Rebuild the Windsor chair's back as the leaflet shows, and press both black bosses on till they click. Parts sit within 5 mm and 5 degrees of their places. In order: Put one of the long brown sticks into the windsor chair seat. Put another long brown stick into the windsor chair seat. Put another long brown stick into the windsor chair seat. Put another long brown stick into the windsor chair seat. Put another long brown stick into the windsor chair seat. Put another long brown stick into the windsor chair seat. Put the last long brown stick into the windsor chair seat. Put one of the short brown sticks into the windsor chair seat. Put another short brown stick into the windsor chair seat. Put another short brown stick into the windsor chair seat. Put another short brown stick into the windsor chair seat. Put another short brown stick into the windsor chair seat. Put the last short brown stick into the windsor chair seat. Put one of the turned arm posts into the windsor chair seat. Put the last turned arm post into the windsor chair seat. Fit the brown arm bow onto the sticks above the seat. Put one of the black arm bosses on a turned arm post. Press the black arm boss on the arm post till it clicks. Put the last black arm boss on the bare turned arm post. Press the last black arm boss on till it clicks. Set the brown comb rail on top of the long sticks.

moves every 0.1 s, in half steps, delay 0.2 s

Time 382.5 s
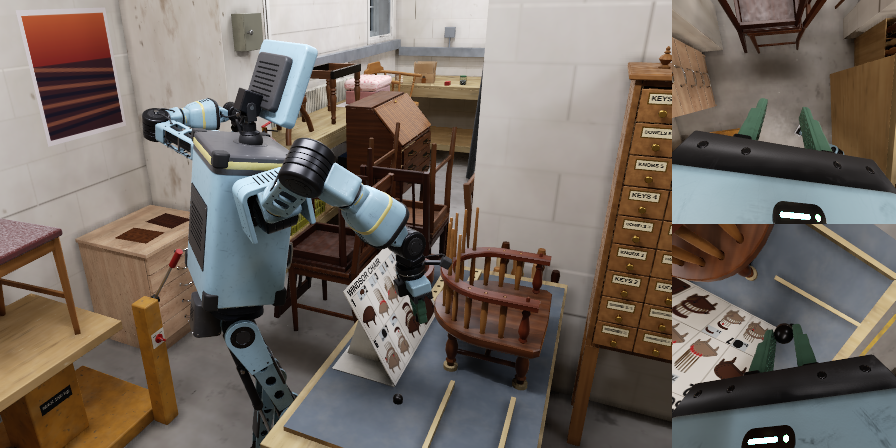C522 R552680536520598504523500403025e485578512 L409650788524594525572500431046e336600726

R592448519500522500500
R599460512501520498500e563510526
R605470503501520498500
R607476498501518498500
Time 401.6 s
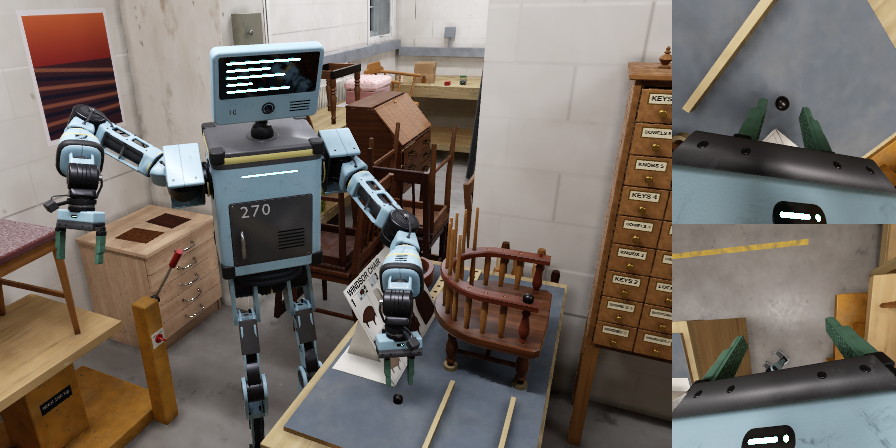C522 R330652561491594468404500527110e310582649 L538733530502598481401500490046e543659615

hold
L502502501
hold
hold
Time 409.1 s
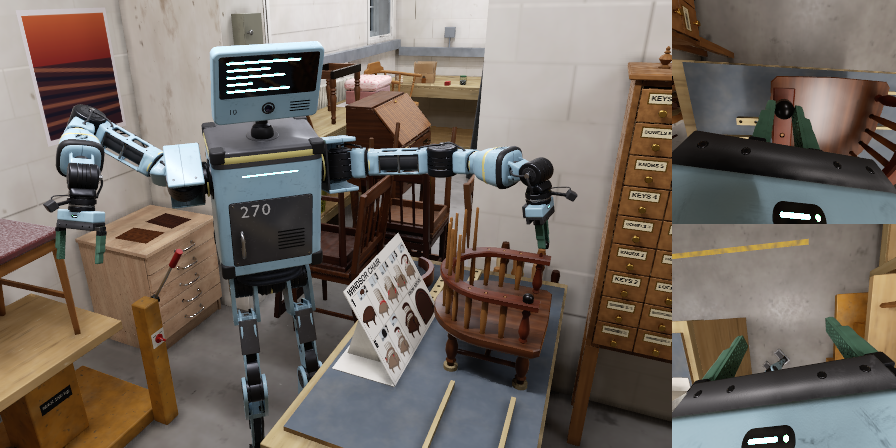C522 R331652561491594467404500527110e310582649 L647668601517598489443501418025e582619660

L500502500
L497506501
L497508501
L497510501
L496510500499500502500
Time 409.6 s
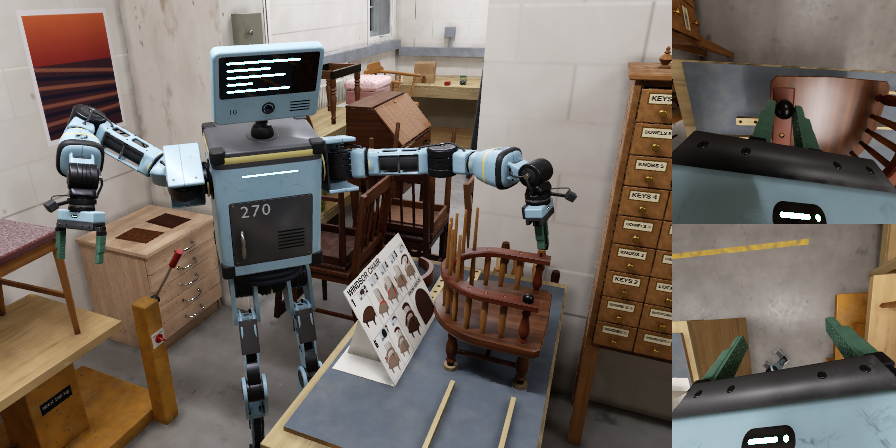C522 R331652561491594468404500527110e310582649 L646669601517598489443501418025e582619660

L496510500
L497510501
L497510501
L497510501
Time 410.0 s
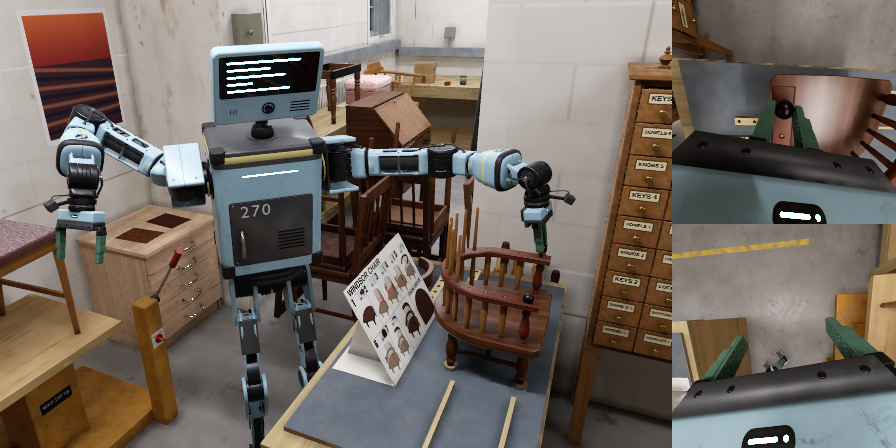C522 R331652561491594467404500527110e310582649 L646671601517598489443500418025e582620661

L500510500
L500510500
L500510500
L500510500
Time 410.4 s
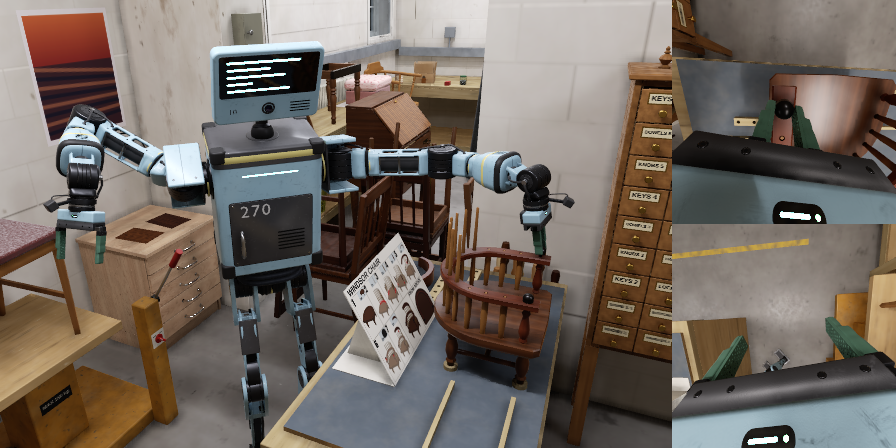C522 R331652561491594467404500527110e310582649 L645673601517598489443500418025e582621662

L500510500
L500508500
hold
hold
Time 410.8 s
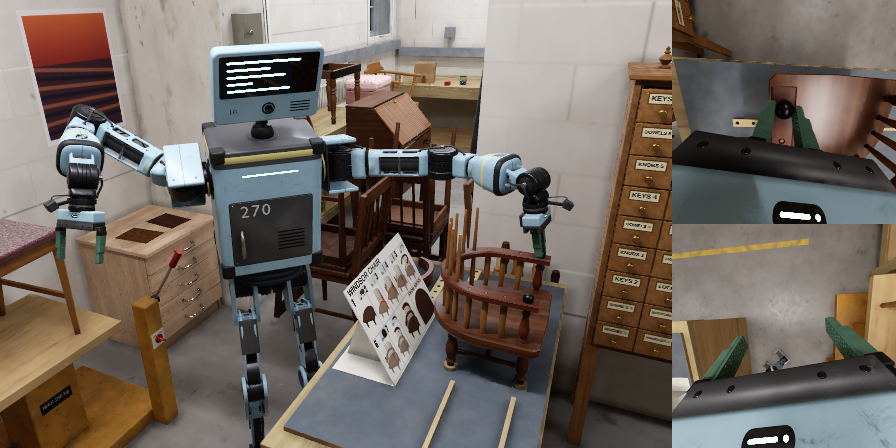C522 R331652561491594467404500527110e310582649 L645675601517598488443500418025e582622662

hold
L500500500
hold
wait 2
L500502500500500500511
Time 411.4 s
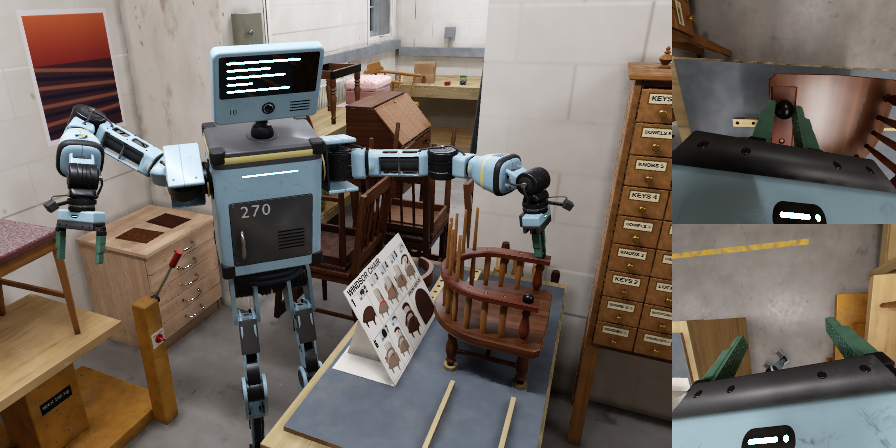C522 R331652561491594468404500527110e310582649 L645675601517598489443500418025e582622662

hold
hold
hold
L502494501
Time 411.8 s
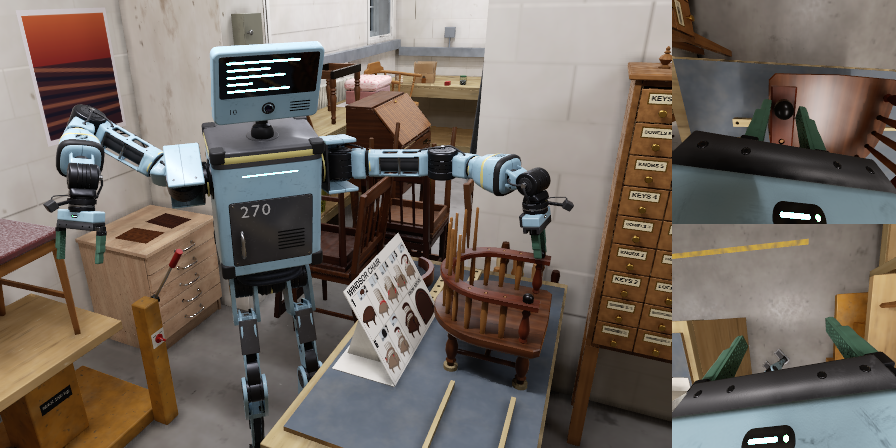C522 R331652561491594467404500527110e310582649 L645675601517598489443500418036e582622662

L502484501
L503476497
L509474495
L509480493
L506490496
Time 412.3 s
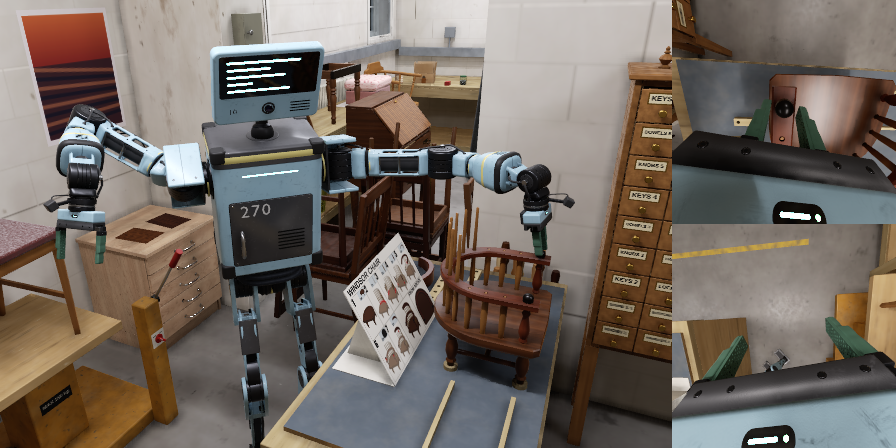C522 R331652561491594467404500527110e310582649 L646672601517598489443500418036e582621661

L503498499
hold
L500500500500500500464
hold
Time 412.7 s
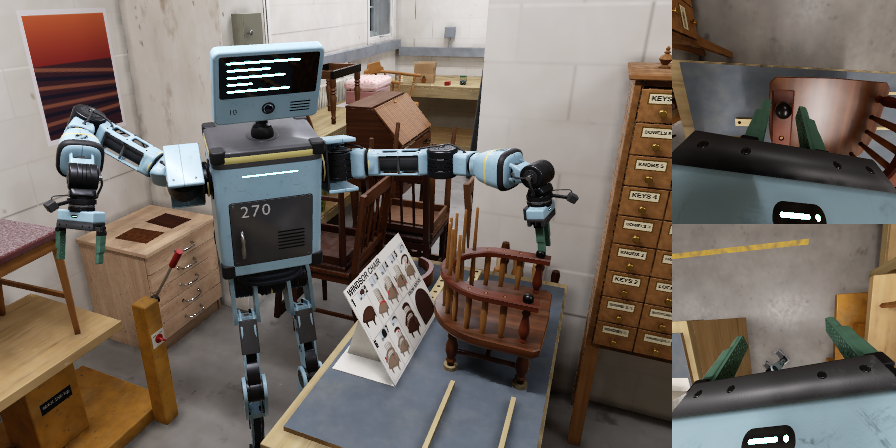C522 R331652561491594467404500527110e310582649 L647670600517598488443500418036e581620658

hold
hold
hold
hold
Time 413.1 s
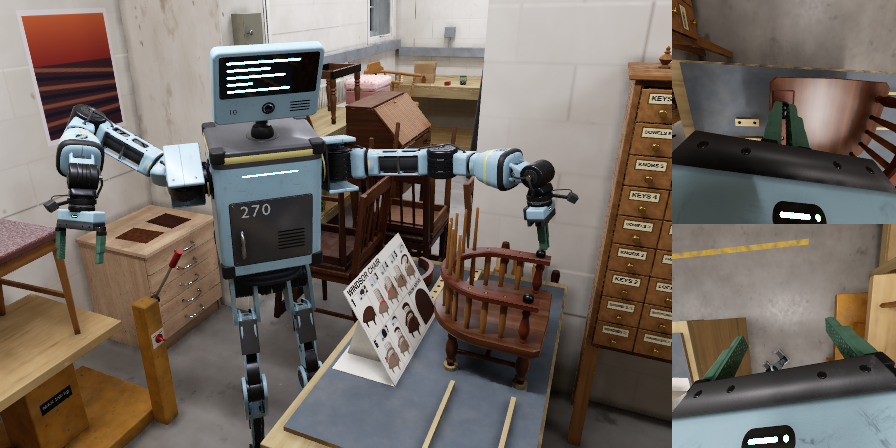C522 R331652561491594467404500527110e310582649 L647670600517598489443500418000e581620658

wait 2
L500502500
L500506500
L498510499
L498510499
L500512500
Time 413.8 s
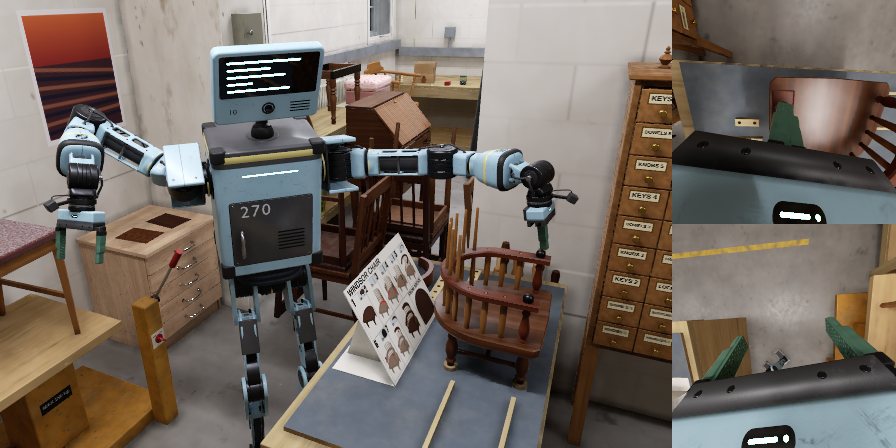C522 R331652561491594467404500527110e310582649 L647670600517598489443500418000e581620658

L502516501
L502520501
L502526501
L502528501
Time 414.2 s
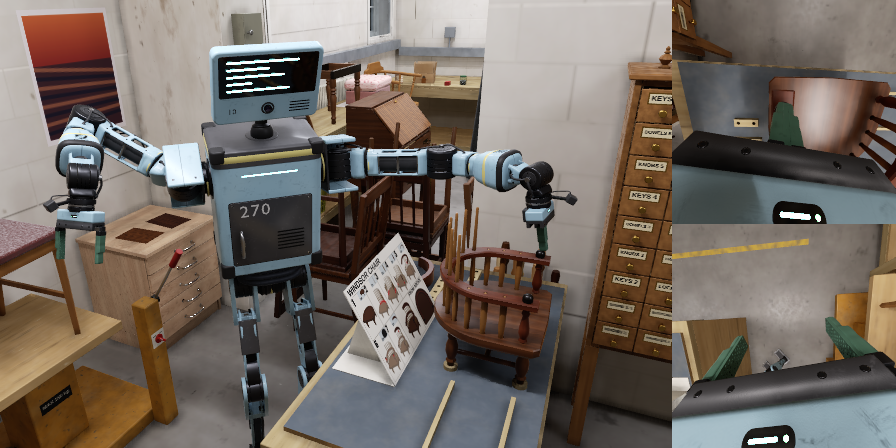C522 R330652561491594467404500527110e310582649 L647671600517598488443500418000e581620659

L503502499502500501500
L504502500
hold
hold
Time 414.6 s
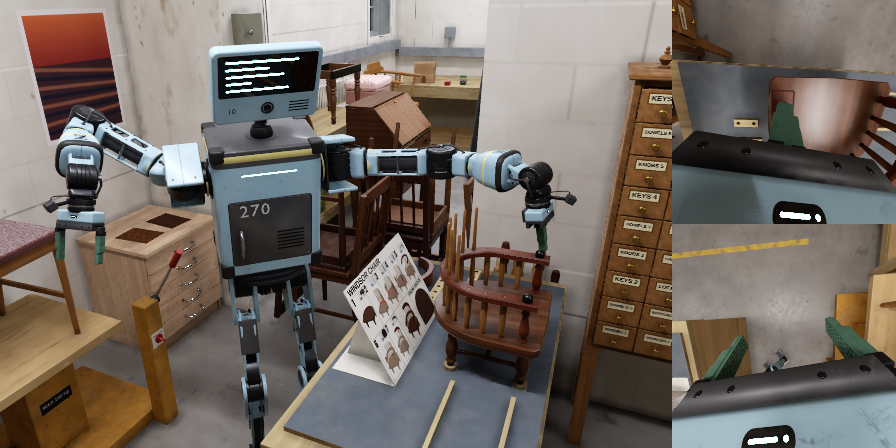C522 R330653562491594468404500527110e310582649 L647671600517598489443500418000e581620658

hold
L500504500
hold
hold
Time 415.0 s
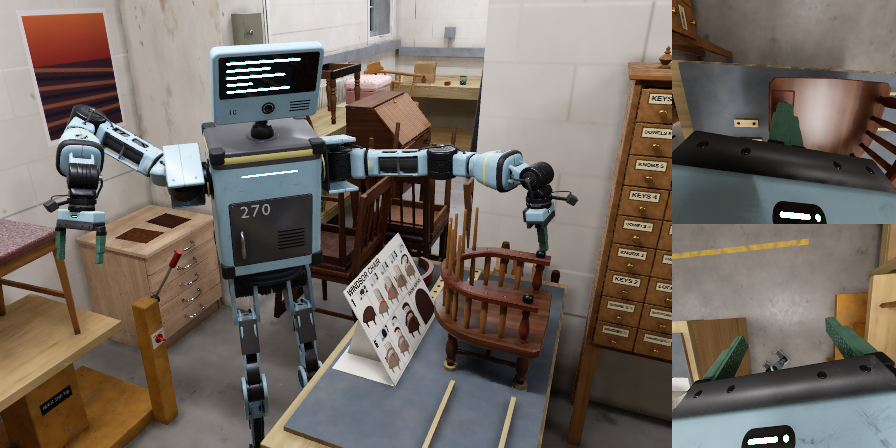C522 R330652561491594467404500527110e310582649 L647671600517598488443500418000e581620659

L499500502502500501540
L498482506502498501540
L495464513500496500540
L481470535500486500531
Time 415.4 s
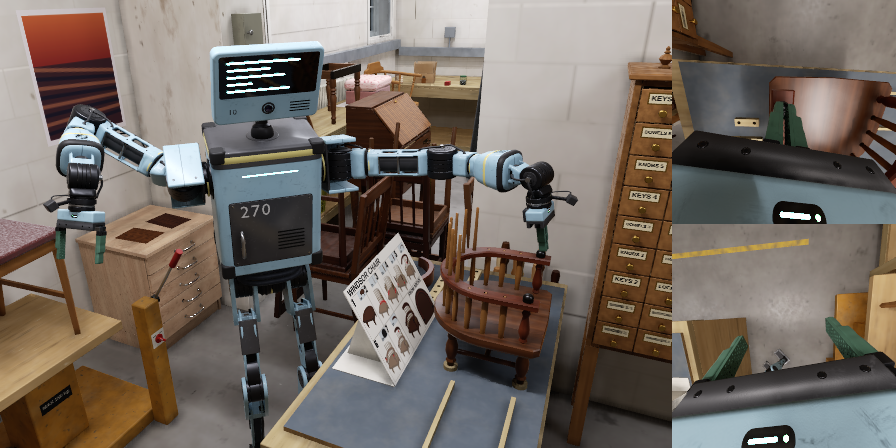C522 R331652561491594468404500527110e310582649 L647671600517598489443501418012e581620658

L466492560501476503500
L455506576502472505500
L449510585502468505500
L447512589502464505500
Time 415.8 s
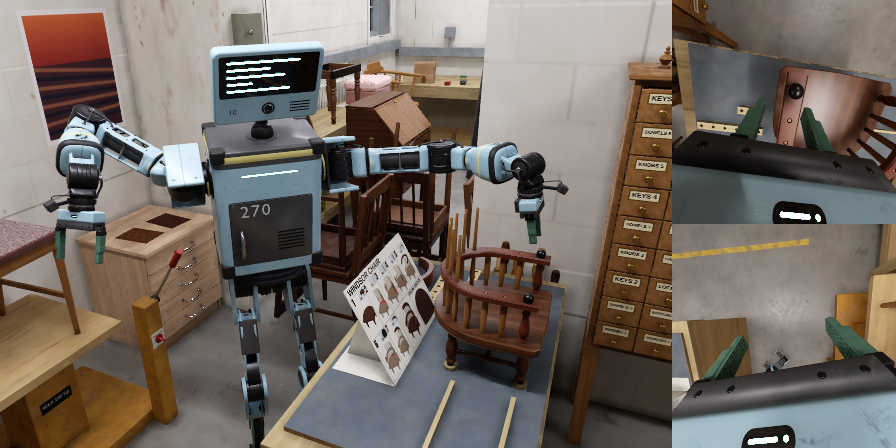C522 R330652561491594467404500527110e310582649 L641666609517598491454500411050e583619670

L446514586502462505500
L447516580502462505500
L451520570502464505500
L455522559500464506500
